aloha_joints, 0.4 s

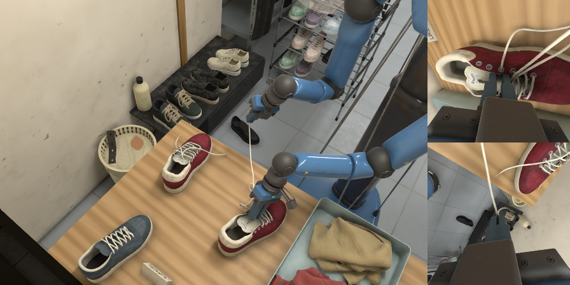R joints 0 -6 133 -22 -110 -72, 409 -293 979, 25 -35 -90, 83 -40 39, 2. L joints -29 22 81 -18 -82 -68, 610 -3 902, 46 9 -88, -89 13 -45, 12. Torso joints 720. Base. Camera 1045 342 2039, -35 -47 -81, -82 57 2
[-0.508, 0.392, 1.411, -0.308, -1.425, -1.181, 0.13, -0.003, -0.110, 2.325, -0.386, -1.919, -1.263, 0.03, 0.720, 0.000, 0.000, 0.000]

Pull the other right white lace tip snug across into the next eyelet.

[-0.511, 0.395, 1.387, -0.310, -1.408, -1.172, 0.00, -0.002, -0.110, 2.325, -0.385, -1.919, -1.263, 0.00, 0.720, 0.000, 0.000, 0.000]
